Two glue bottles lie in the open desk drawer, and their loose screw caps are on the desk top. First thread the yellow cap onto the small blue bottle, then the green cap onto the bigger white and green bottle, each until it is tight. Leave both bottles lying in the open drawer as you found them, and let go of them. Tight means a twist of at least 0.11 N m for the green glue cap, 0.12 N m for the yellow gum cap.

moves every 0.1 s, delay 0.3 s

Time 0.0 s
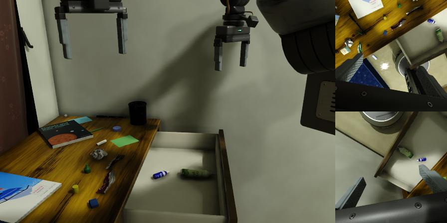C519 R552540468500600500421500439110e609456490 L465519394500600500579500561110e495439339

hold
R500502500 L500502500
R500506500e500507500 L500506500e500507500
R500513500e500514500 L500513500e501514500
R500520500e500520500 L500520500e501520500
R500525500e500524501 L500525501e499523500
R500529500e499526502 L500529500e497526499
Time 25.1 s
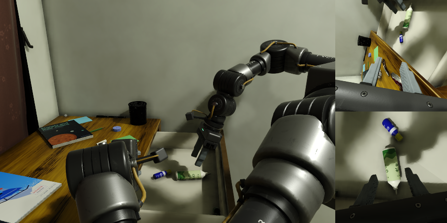C519 R525620463461592496490500599056e598535500 L482588406513542590504590458038e498586294

L524507536486503494500
L526509524480503495500
L528511514475503495500
L527511507473502496500e472475558
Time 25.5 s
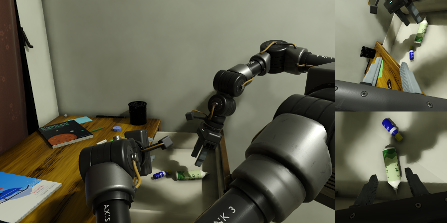C519 R525621463461592496490500600056e598535500 L490590429523537590511591460038e486587310

L526510501473502498500e475468554
L523509496475502499500e480465548
L522508493476502499500e485466545
L521508490476502500500e487460539
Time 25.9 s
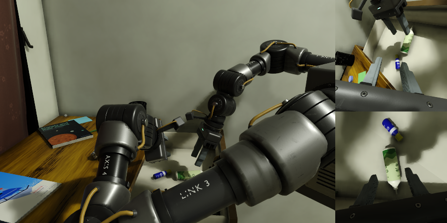C519 R525620463461592496490500600056e598535500 L501594436529561574515573434038e474580332

L520508487476502501500e490454537
L519508481476502503500e493449533
L518508476476502505500e496447533
L514511467476502509500e499447530
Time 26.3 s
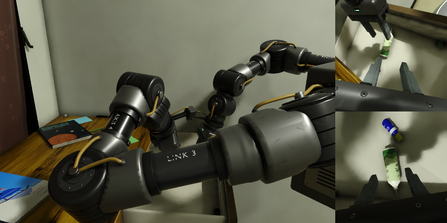C519 R524620463461592496490500600056e598535500 L510598434532581549514547413038e467565350

L511513461477501512500e504450530
L510520465482501512500e506463529
L511527475488501510500e507480530
L514536489493501506500e507493532
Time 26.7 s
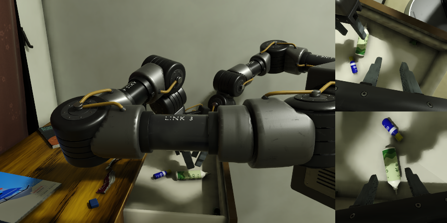C519 R525621463461592496490500600056e598535500 L517601425526595519510517402038e466545363

L517541501e508500533
L516537507e507502528
L512527506e508501522
L506514504e505499512
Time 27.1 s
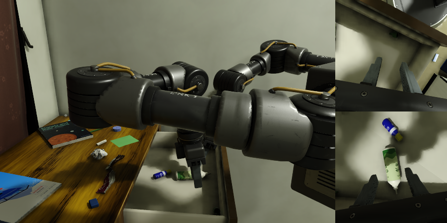C519 R525620463461592496490500600056e598535500 L521612414512599501508500400038e468535374

L503505502e502495505
Le502495502
hold
hold
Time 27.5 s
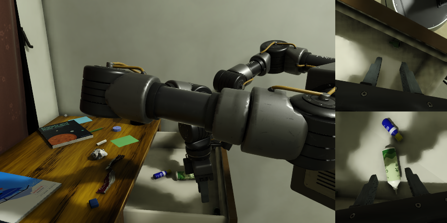C519 R525621463461592496490500600056e598535500 L526624416512599499508499400038e471535384

hold
L505507500500503501500
L510515499501506502500
L513520499501507502500
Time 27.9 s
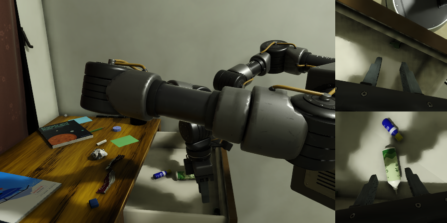C519 R525620463461592496490500600056e598535500 L526624416512599500507499400038e471534384

L513521499501506502500
L513521499500504501500
L511518499
L507513499
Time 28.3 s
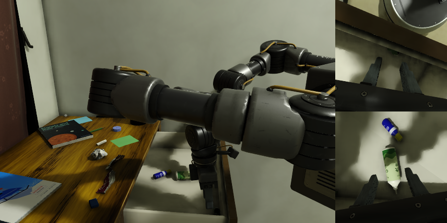C519 R525620463461592496490500600056e598535500 L530630416510600500500500400038e473538389

L504509499
hold
hold
hold
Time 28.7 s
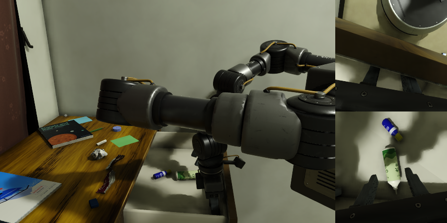C519 R525620463461592496490500600056e598535500 L534636416509600499498500400038e475545395

L500500500500500500487
hold
hold
hold
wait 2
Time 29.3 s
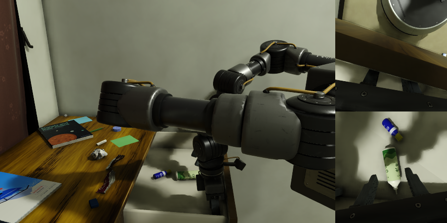C519 R525620463461592496490500600056e598535500 L534637416509600500498500400031e476546396

L500500500500500500496
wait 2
L495496501
L489492501500498500500
L478489498500488500500
L468491493500478500500
L463499492500473500500e484495456
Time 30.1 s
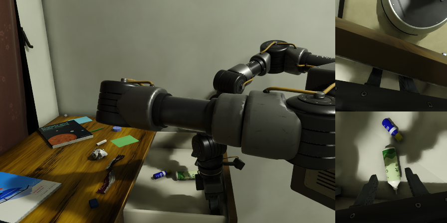C519 R525620463461592496490500600056e598535500 L533636416509600499498500400029e475546395

L464507493500473500500e487502459
L475510496500482500500e493505474
L486508499
L494504500500499501500
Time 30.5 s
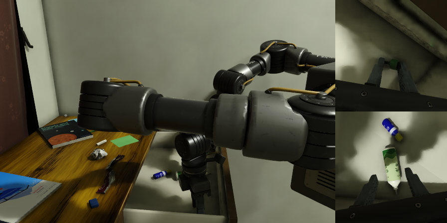C519 R525620463461592496490500600056e598535500 L520634414509600502527500404029e470543381

L498501500500500501514
L500500500500500500511
hold
hold
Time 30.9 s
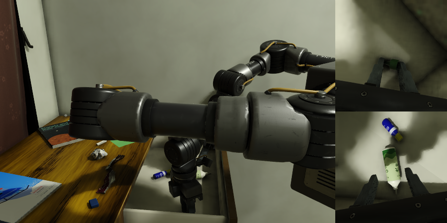C519 R525620463461592496490500600056e598535500 L515637413509600503538500407029e468544374

L501499500
L501495500
L500490500500499500500
L500485501497493499500
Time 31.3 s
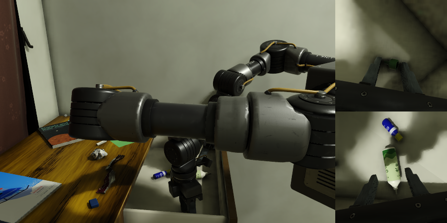C519 R525620463461592496490500600056e598535500 L515637413509600503538500407040e468544374

L500482501493485498500
L499484503487473497500
L499488504481462496500
L499491504476455498500e509483527
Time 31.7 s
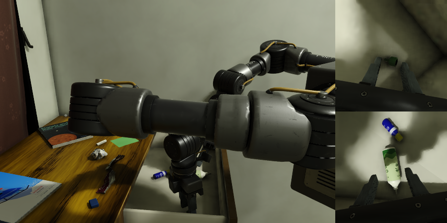C519 R525620463461592496490500600056e598535500 L515633413510600501543497410040e468542374

L499493504474453500500e511485529
L498494505472452504500e514486534
L498496505470453506500e515493535
L498498506469455509500e518495539
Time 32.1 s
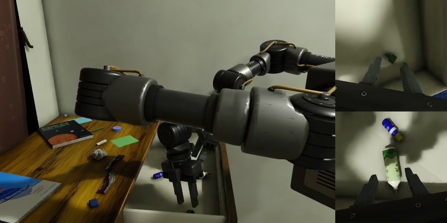C519 R524621463461592496490500600056e598535500 L515628415518597481582475448040e470536381

L498501506469458512500e520502539
L498500506472464512500e520506535
L499500504477472511500e518502529
L500500502487484507500e511499517
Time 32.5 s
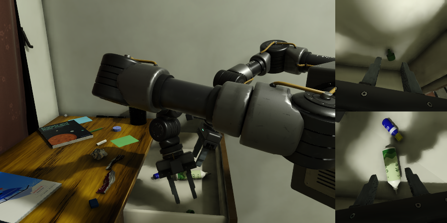C519 R525620463461592496490500600056e598535500 L514627417529586458596477519040e476533394

L500500501494493504500
L500500500498498501500
hold
hold
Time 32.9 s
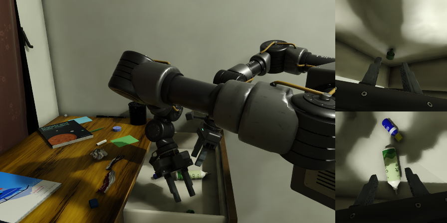C519 R525620463461592496490500600056e598535500 L513627418534577447585499553040e483533406

hold
R496510499500501500500 L503508494500501500500
R491520499 L506517489500502500500
R487529499500502500500 L507521486
R486530499500503500500 L506518488
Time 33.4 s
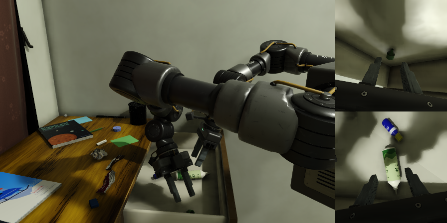C519 R525620463461592496490500600056e598535500 L513627418535577446584500554040e483534407

R489526499 L505512491
R492519499 L504507495
R496511500 L502503497
hold
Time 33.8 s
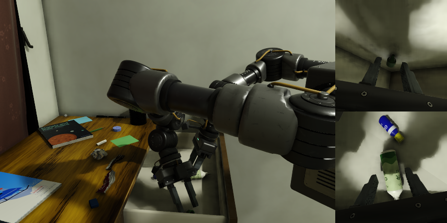C519 R520631463461592497493500600056e594543497 L516634414534577445585500552040e481539405

R500501500
R500500500500500501460 L500500500500501500460
R500500500500500501460
R500500500500500500460 L500500500500500500500
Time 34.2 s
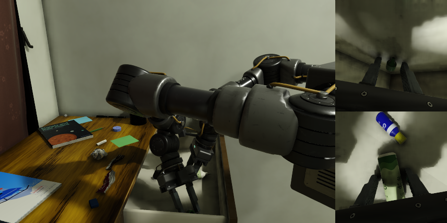C519 R518636463461592497494500600056e593547495 L517636412534577445585500553040e481541404

R500500500500500500460
R500500500500500500464
hold
hold
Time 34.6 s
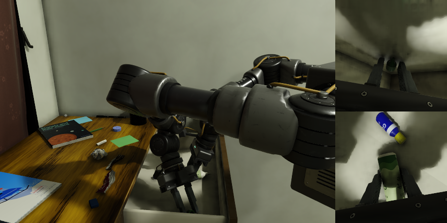C519 R518636463460592497494500600036e593547495 L517636412533577445585500552022e481541405

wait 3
R500495499 L500495500
R500489499e499489500 L500489500
R500476500e500480500 L501477500
R500465500499501500500e502474501 L501465500501501498500e498473492
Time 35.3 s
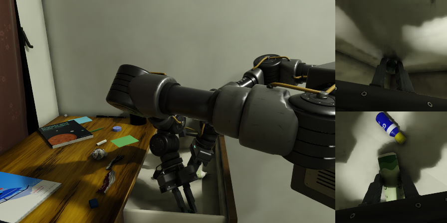C519 R518636463460592497494500600035e593547495 L516636412533577445585500552019e481541405

R500457497496505500500 L500455501505504492500e494465482
R499457492491510501500 L500451502511507485500e490464471
R497463484482520502500 L499451503520513475500
R495470477473529503500 L499451504529518468500
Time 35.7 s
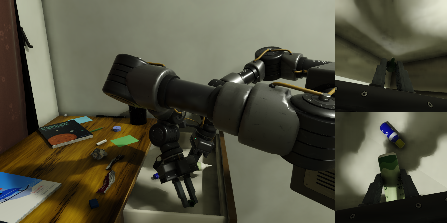C519 R518626463460592497495501600035e593541496 L517625412534577446586498551019e480534402

R494476471466535501500 L499451505536521465500
R494478470462538499500 L499451506541521465500
R494478468460537496500 L498451506545520468500e488493439
R494478468458537494500 L498450506548519471500
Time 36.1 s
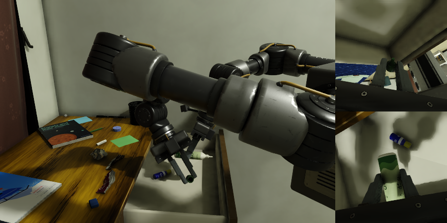C519 R516611456455588485525529592035e597537499 L516605414553576462585454526019e475522387

R494477468458534491500 L498449506551516476500
R495477469457532489500 L497449506553514480500
R495477469456530486500 L496448506556511483500
R495477469455529484500 L495449506556509487500
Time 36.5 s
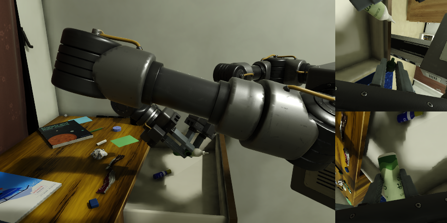C519 R514603443446576464565565540035e601549503 L516586416576564489557426464019e469519362

R495477469454526481500e501535492 L495454506554506491500e503525451
R495477470455523480500 L495461506549503494500e504523459
R496479475461518482500 L496478505536500496500
R497484480469513485500 L497494503521499497500
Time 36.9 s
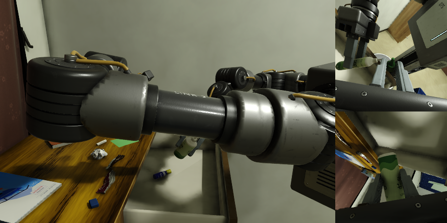C519 R512593431441559446580553471035e603563503 L514565418588544518534466412019e468526339

R499491488481507491500 L499504502509500498500
R500495495491503496500 L500505502503500499500
R500498499
hold
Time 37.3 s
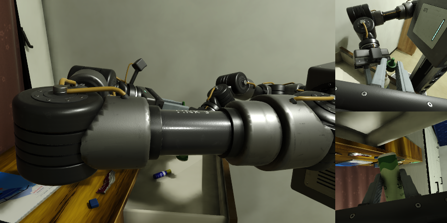C519 R510586421439543434576509436035e603575498 L513558420590528532532505406019e469533327

R500500499500500500500
hold
hold
L500504501500500501500
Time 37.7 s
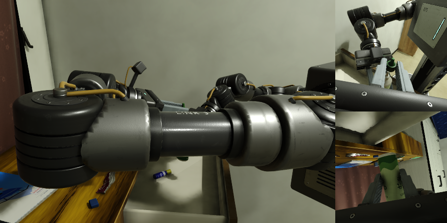C519 R510585420439541433575505435035e603577497 L513559420590527533532506406019e469534326

L500509501499500502500
L500512501
L500513501
L500513501
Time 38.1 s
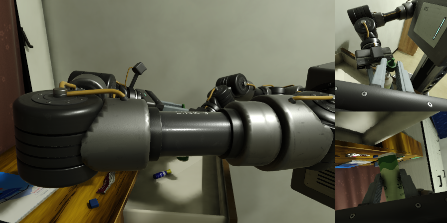C519 R510585420439541433575505434035e602577497 L513560420590528533532506406019e469534327

L500511501
L500508501
L500507500
hold
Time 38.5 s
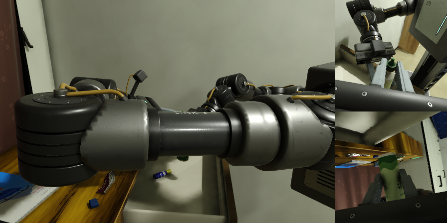C519 R510585420439541433575505434035e602577497 L512565421590529532532506406019e469535328

L500504500499499500523
hold
L501503500499500501500
L501500500
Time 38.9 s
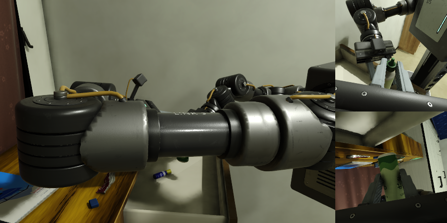C519 R510586420439542433575505434035e602577497 L512566421590528533532506405019e469536328

R501501501 L501499500500500501500
L500499500498499505500
L500500500494498510500
L501501501488496517500
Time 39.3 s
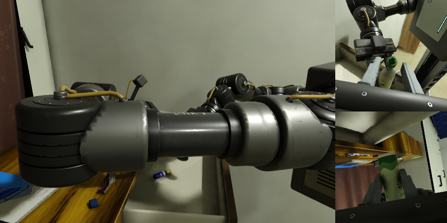C519 R510585420439541433575505434035e602577497 L512567421590529533532506406042e469536328

L501501501482493522500e503466510
L500501500477489525500
L499501500474485526500
L499501500473480525500
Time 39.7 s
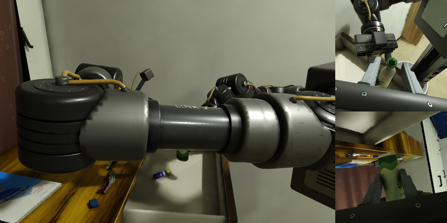C519 R510585420439541433575505434035e603577497 L512568421582547532536501407042e469531329

L499500500474476523500
L499500500475471522500e514455530
L499501500477467521500
L499500500480463519500
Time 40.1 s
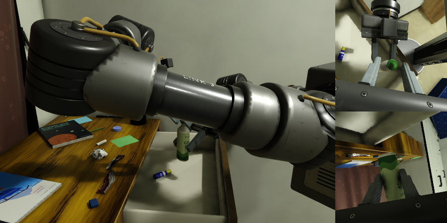C519 R510585420439541433575505434035e603577497 L512568421553581524559485421042e471515337

L500500500483460517500
L499500499486458515500e520468533
L500500499490461513500
L500500500495470509500
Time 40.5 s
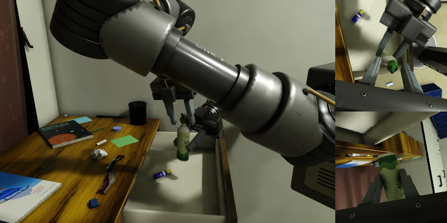C519 R510585420439541433575505434035e602577497 L512568421519597514592487462042e477499350

L500500500497480505500
L500501500499490501500
L500500500
L500500500500500500500
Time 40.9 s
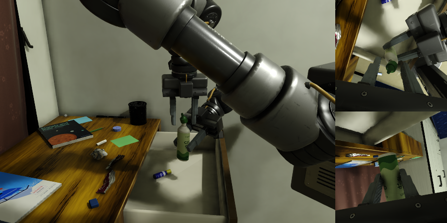C519 R510585420439541433575505434035e603577497 L512568421498600506599501510042e484489361

hold
hold
L501499500503500492500
L501498500505501485500
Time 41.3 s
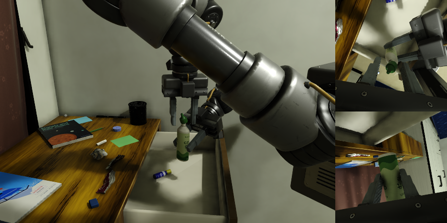C519 R510585420439541433575505434035e603577497 L511568421497600505599502516042e485488363

L501497500507501480500
L500496500507501480500e483526468
L501497500505501486500
L501498500502501494460
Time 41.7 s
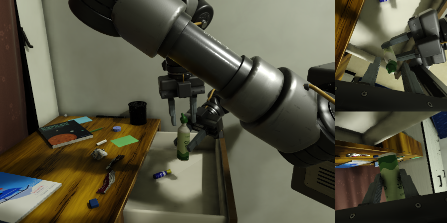C519 R510585420439541433575505434035e603577497 L512568421510599509598489515042e482492358

L502500501500500499460
L501500501500500500460
L500500500500500500465
hold
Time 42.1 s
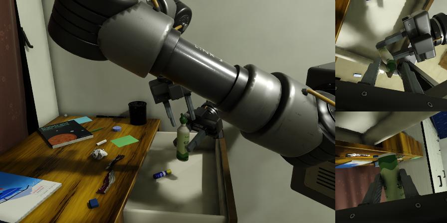C519 R510585420439541433575505434035e603577497 L512567421526595514595472513042e477499349

hold
L501500500500500502500
L500499500498499508500
L500499499495499515500
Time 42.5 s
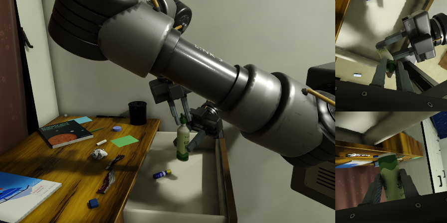C519 R510585420439541433575505434035e603577497 L512567421526595514595472513019e477499349

L500498500493499519500
L501498500493499520500e526465530
L500498500495500514500e523471519
L500499499498500506500
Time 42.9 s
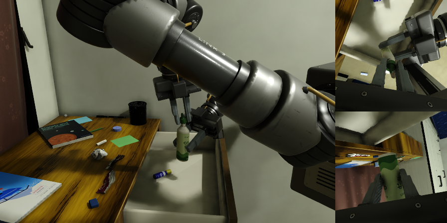C519 R510585420439541433575505434035e603577497 L512567421513599511598485515019e479495353

Le505494500
hold
hold
hold
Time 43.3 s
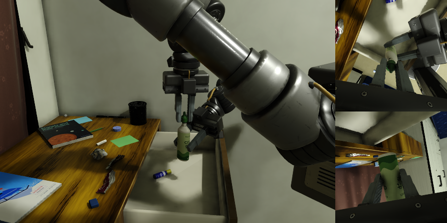C519 R510585420439541433575505434035e603577497 L512566421497600505599502516019e487485361

hold
L499502500
L499505501499500500500
L500507501
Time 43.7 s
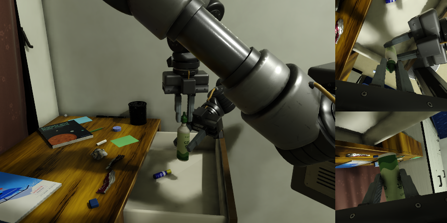C519 R510585420439541433575505434035e603577497 L512566421497600505599502516019e488484361

L501507501
hold
L500502500500503500500
L500501500500517501500
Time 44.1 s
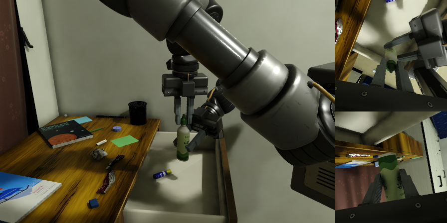C519 R510585420439541433575505434035e603577497 L511568421498600504599502516019e487485362

L500501500499534502500
L500501500499547502500e501500500
L500501500499553503500
L500501500499555503500
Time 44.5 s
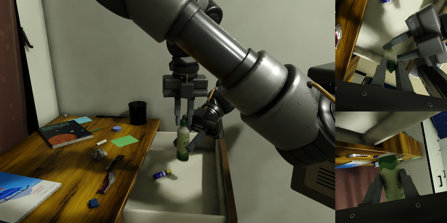C519 R510586420439541433575505434035e603577497 L512569421498600505600502501019e487485363

L500501500499556503500e500499501
L499501500498556503500
L499501500499556503500
L500501500499557503500e501500500
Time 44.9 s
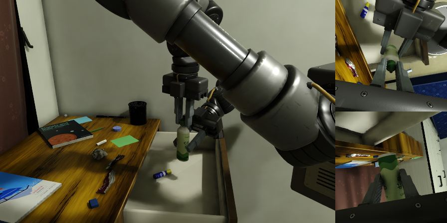C519 R510586420439542433575505434035e602577497 L512569421498600505575505434019e487486362

L499501500499556503500
L500501501499556503500
L500501501499556503500e501499500
L500501501499556503500
